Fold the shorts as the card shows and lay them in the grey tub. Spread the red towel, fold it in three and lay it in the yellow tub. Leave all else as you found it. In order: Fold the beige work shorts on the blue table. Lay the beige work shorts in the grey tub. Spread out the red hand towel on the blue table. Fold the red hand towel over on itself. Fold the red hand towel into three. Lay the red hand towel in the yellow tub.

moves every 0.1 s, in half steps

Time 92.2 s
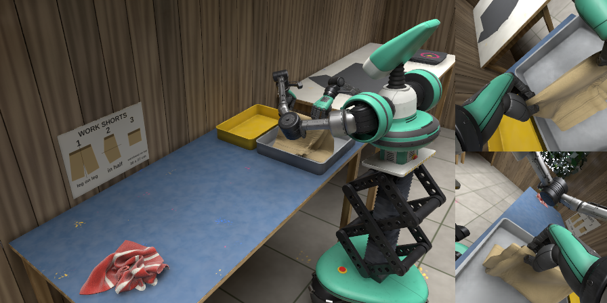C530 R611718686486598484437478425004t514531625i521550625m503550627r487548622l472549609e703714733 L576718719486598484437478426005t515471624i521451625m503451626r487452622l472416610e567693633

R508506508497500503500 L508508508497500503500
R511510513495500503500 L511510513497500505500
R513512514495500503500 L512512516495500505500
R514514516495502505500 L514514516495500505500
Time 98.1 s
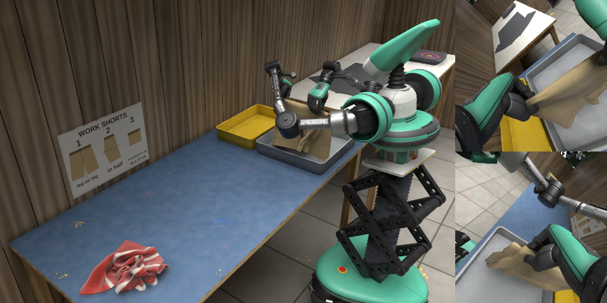C530 R604698678497600496436495424004t514531625i521550626m503549627r487548622l472549609e683697735 L569698711496600496435494424004t515470624i521451625m503451626r487452622l472416610e563688626

R472494464505500497500 L472494464
R474496466 L474496466503500497500
R475496469502502499500 L475496469503500497500
R477496471502502499500 L477496471
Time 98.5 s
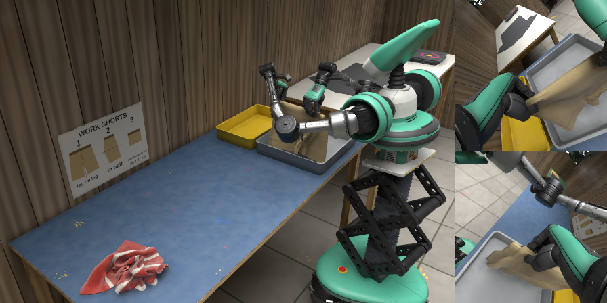C530 R599698671499600498435498424004t514531625i521550626m503549627r487548622l472549609e674694731 L564698704499600498435498424004t515470624i521451625m503451626r487452622l472416610e561689618

R479496472502500499500 L477498471502500499500
R482498475 L480498474
R484498475502500499500 L483498477
R485498479 L487498480
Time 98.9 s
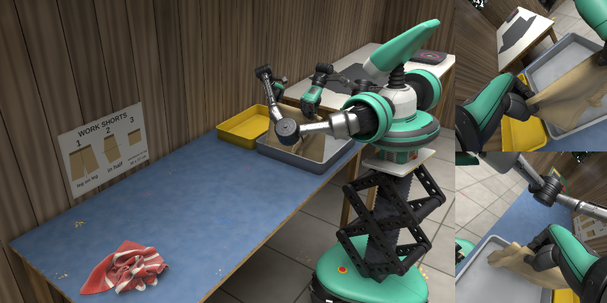C530 R594698665500600500435500424004t514531625i521550626m503549627r487548622l472549609e669691728 L559698698499600499435499424004t515470624i521451625m503451626r487452622l472416610e560689613

R488498484 L488498482
R494498490 L492498490501500498500
hold
hold
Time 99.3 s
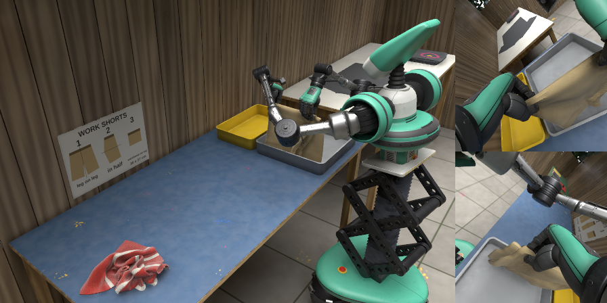C530 R593698664500600500435500424004t514531625i521550626m503549627r487548622l472549609e667691726 L558698697500600500435500424004t515470624i521451625m503451626r487452622l472416610e560690611

hold
hold
R500498500
hold
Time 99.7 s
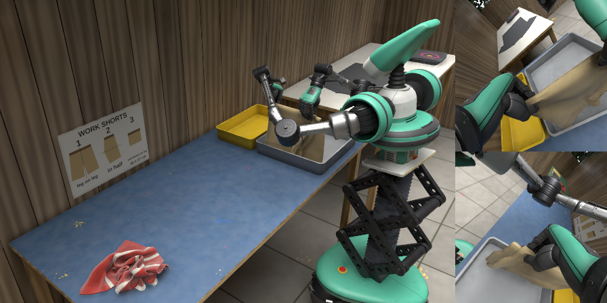C530 R593698664500600500435500424004t514531625i521550626m503549627r487548622l472549609e667691726 L558698697500600500435500424004t515470624i521451625m503451626r487452622l472416610e560690612

R502496501
hold
hold
hold
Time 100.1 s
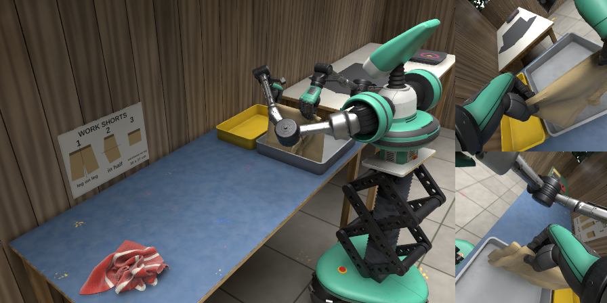C530 R593697664500600500435500424004t514531625i521550626m503549627r487548622l472549609e667690726 L558698697500600500435500424004t515470624i521451625m503451626r487452622l472416610e560690612

hold
hold
hold
hold
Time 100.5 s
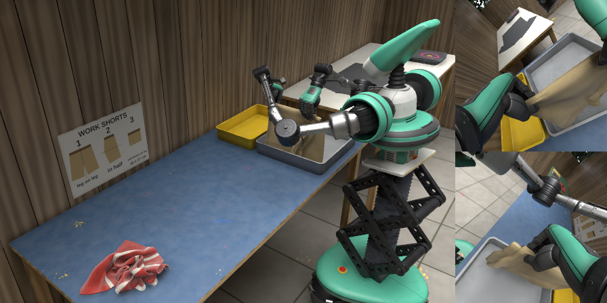C530 R593697664500600500435500424004t514531625i521550626m503549627r487548622l472549609e667690726 L558698697500600500435500424004t515470624i521451625m503451626r487452622l472416610e560690612

hold
hold
hold
hold
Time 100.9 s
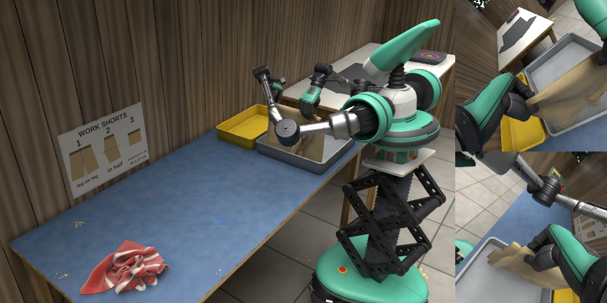C530 R593697664500600500435500424004t514531625i521550626m503549627r487548622l472549609e667690726 L558698697500600500435500424004t515470624i521451625m503451626r487452622l472416610e560690612

hold
hold
hold
hold
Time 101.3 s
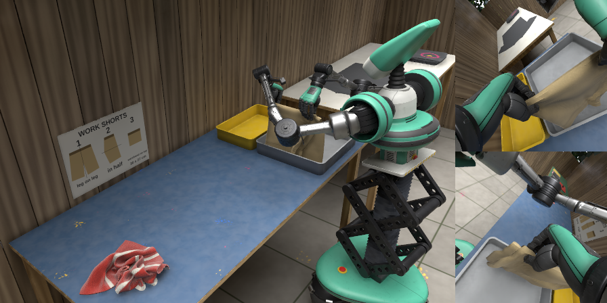C530 R593697664500600500435500424004t514531625i521550626m503549627r487548622l472549609e667690726 L558698697500600500435500424004t515470624i521451625m503451626r487452622l472416610e560690612

hold
hold
hold
hold
R501500498
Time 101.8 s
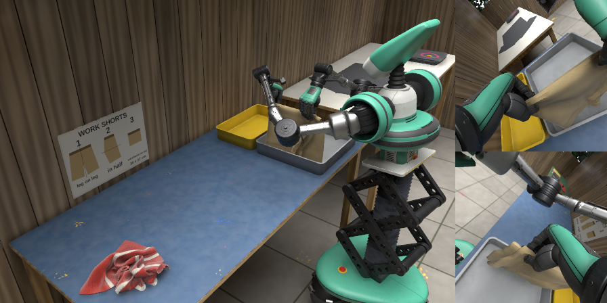C530 R593697664500600500435500424004t514531625i521550626m503549627r487548622l472549609e667690726 L558698697500600500435500424004t515470624i521451625m503451626r487452622l472416610e560690612

R501504498 L500502500
R502508501 L500508500
R502512501 L502512501
R502516501 L502514501
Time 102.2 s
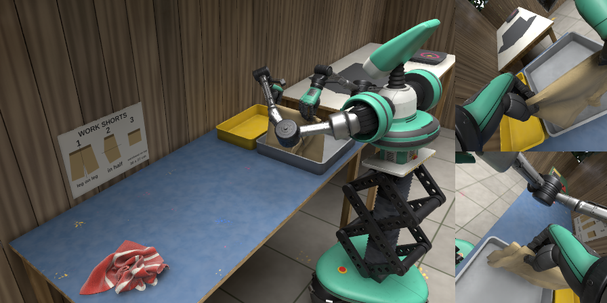C530 R593700664500600500435500424004t514531625i521550626m503549627r487548622l472549609e667692726 L558700697500600500435500424004t515470624i521451625m503451626r487452622l472416610e560690611

R502518501 L502516501
R503518503 L504518501e499502489
R503518503 L505518503
R505520505 L505520505499500502500
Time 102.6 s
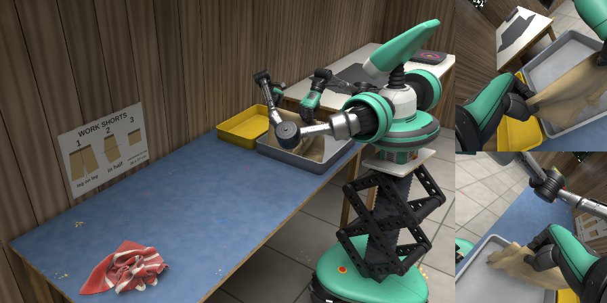C530 R594704665500600500435500424004t514531625i521550626m503549627r487548622l472549609e669694727 L559704697500600500435500424004t515470624i521451625m503451626r487452622l472416610e560691610

R510518509498500501500 L508518510499500504500
R513516514495500503500 L513516514497500503500
R514516516495500505500 L516516517495500503500
R516516517497500505500 L516516519495500505500
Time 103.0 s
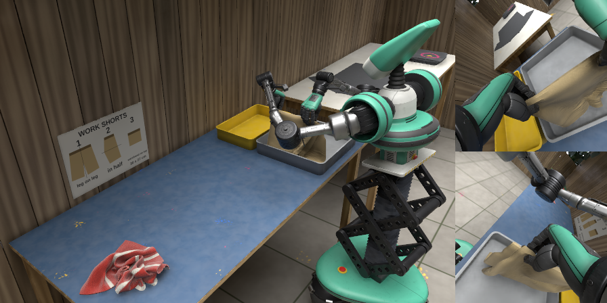C530 R596708668497600497435496424004t514531625i521550626m503549627r487548622l472549609e674698729 L561708700497600497435496424004t515470624i521451625m503451626r487452622l472416610e561692612

R516514519495500505500 L515514521495500505500
R517514521495500503500 L517514521495500505500
R519514522495500503500 L517512521497500505500
R519512522495500505500 L517512521497500505500
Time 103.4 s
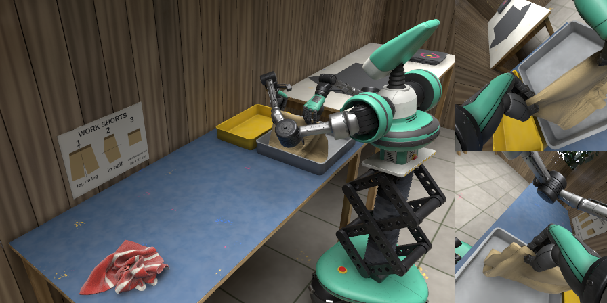C530 R600711672494600493436491424004t514531625i521550626m503549627r487548622l472549609e681703731 L564711705494600493435491424004t515470624i521451625m503451626r487452622l472416610e562693616

R519512522495500505500 L517512521495500505500
R519512522495500505500 L519512522495500505500
R518512519495500505500 L519514522494500507500
R518514519495500505500 L519514522494500507500
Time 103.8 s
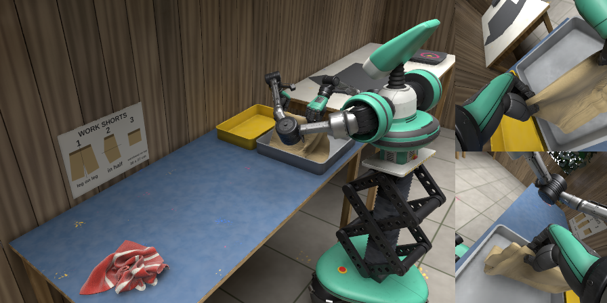C530 R603714677490599489436485425004t514531625i521550626m503549627r487548622l472549609e689707733 L568714709490599488436484425004t515470624i521451625m503451626r487452622l472416610e563693622

R517514521495500505500 L517514521495500505500
R517514521495500505500 L516514519495500505500
R518516519493500504500 L516514519495500505500
R516516517493500504500 L516514519495500505500
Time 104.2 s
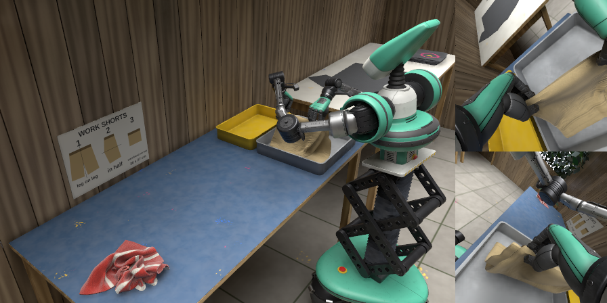C530 R607718681486598484437479425004t514531625i521550626m503550627r487548622l472549609e697711734 L571718714487598484436479426004t515470624i521451625m503451626r487452622l472416610e565693627

R516514517495500505500 L516514519494500507500
R514514516495500505500 L514514516494498507500
R514514516495500503500 L514514516495500505500
R512514516495500503500 L512514516495500505500
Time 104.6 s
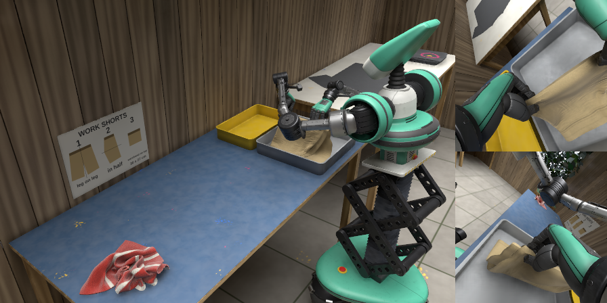C530 R610721685483597480438474426004t514531625i521550626m503550627r487548622l472549609e704714734 L574721717483596480437473427004t515470624i521451625m503451626r487452622l472416610e567693632

R511512513495500505500 L512512516497500505500
R511510513 L511510513497500503500
R512510511497500503500e527500501 L510508511497500503500
R510510511495502503500 L508508510497500503500
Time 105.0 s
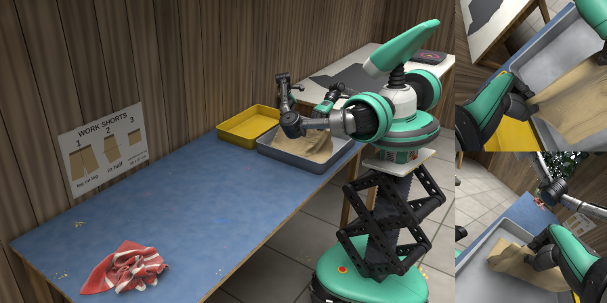C530 R612723687480595477439470427004t514531625i521550626m503550627r487548622l472549609e710715733 L576723720480595477439469427004t515470624i521451625m503451626r487452622l472416610e569693635

R508508508495500503500 L510508511497500503500
R507506506 L508508508497500503500
R505504503499500502500
R502500501
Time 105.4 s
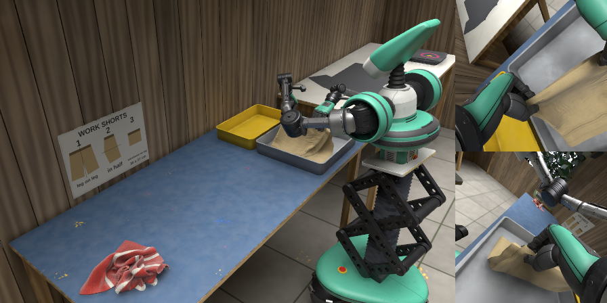C530 R613725689479595475439468428004t514531625i521550626m503550627r487548622l472549609e713715733 L578725721478594475439467428004t515470624i521451625m503451626r487452622l472416610e570692638

hold
hold
hold
R503502503498500501500 L503502503498500501500
R506506508 L506506508
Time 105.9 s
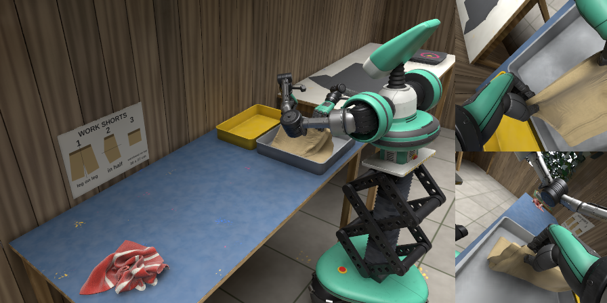C530 R613725689479594475439467428004t514531625i521550626m503550627r487548622l472549609e713716733 L578725721478594475439467428004t515470624i521451625m503451626r487452622l472416610e570692638

R512510511495500503500 L510508511495500503500
R513512512495500505500 L511510513495500505500
R513512514495502505500 L515512514495500505500
R512514516495502505500 L514514516495500505500
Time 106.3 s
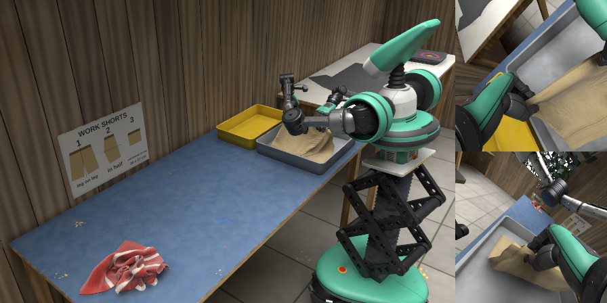C530 R615727691476593472440463429004t514531625i521550626m503550627r487548622l472549609e718717732 L580727724476593472440463429004t515470624i521451625m503451626r487452622l472416610e572692642

R514516516493500504500 L514516516494500507500
R516516517492500506500 L514516518492500506500
R516518519492500506500 L516516519492500506500
R516518519492500506500 L518516519492500506500
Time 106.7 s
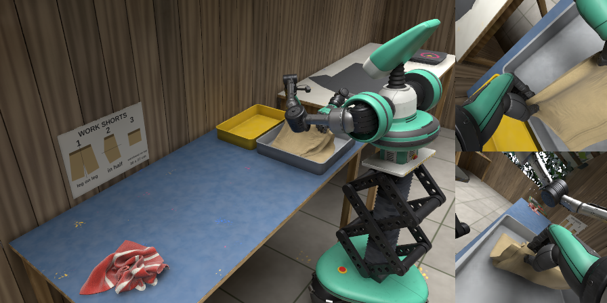C530 R618731695472590467442457432003t514531625i521550626m503550627r487548622l472549609e724719730 L583731728472590466442456432004t515470624i521451625m503451626r487452622l472416610e577691648

R515518521492500506500 L518518519494500507500
R516518519492500506500 L516518519494500507500
R516518519492500506500 L515518521492500506500
R516518519494500507500 L516518519492500506500
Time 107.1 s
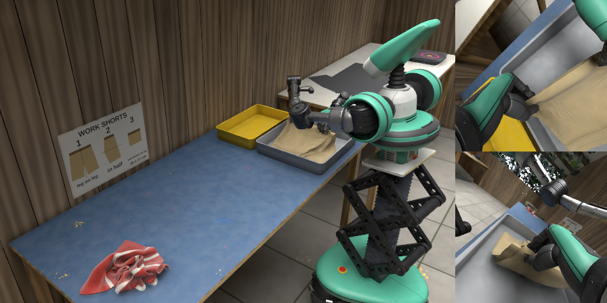C530 R621735699468586461444450434003t514532625i521550626m503550627r487548622l472549609e730720727 L586735732468587461444450434004t515470624i521451625m503451626r487452622l472416610e582690654

R516518517495500505500 L514516516494500507500
R512516516493500504500 L512514516495500505500
R511514513493500504500 L513514514495500505500
R510514511495500505500 L511512513497500505500
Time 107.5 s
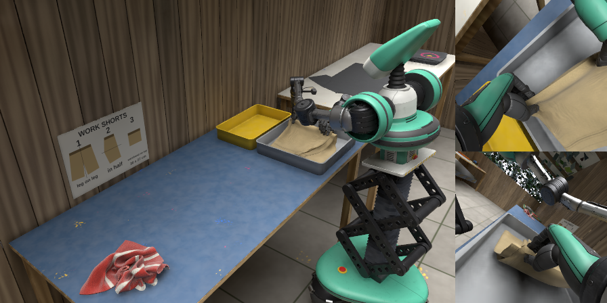C530 R624739702465583457446444437003t514532625i521550626m503550627r487548622l472549609e733721725 L589739735465583457446445437004t515470624i521451625m503452626r487452622l472416610e588689660

R510512511497500503500 L510510511497500505500
R508508508497500503500 L506508508497500503500e515486514
Le504490507
L502500501
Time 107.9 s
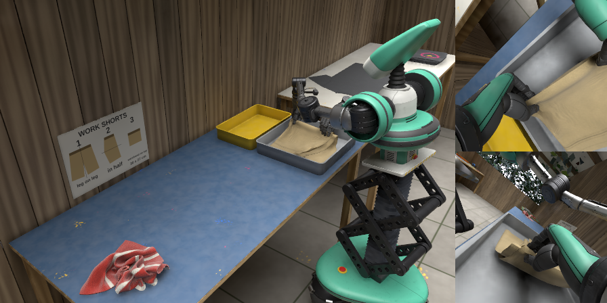C530 R625741704462581455447442438003t514532625i521551626m503550627r487548622l472549609e734722724 L590740737463581456447442438004t515470624i521451625m503452626r487452622l472416610e591687662

L500500500
hold
R500500500
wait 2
Rt506543479 Lt505459481
Rt505535485i498483492m502493494r500504500l499505501 Lt503467486i498515492m502506496r499495501l500501500
